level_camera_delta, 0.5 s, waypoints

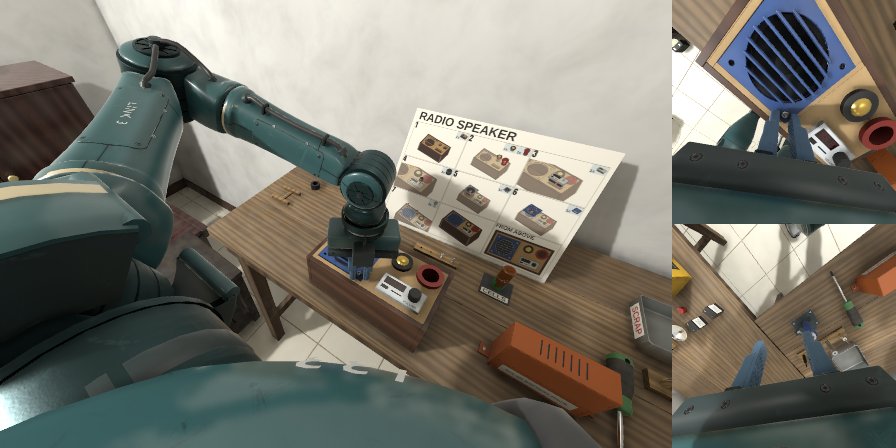R 531 258 -102, 0 100 1, -52 -1 85, 49. L 44 405 277, 1 100 -1, 100 -1 -6, 13. Base. Head 37 45. Camera 1321, 0 71 71, 100 0 0

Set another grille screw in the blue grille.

R500500500 L570461537500469501504 B500500500
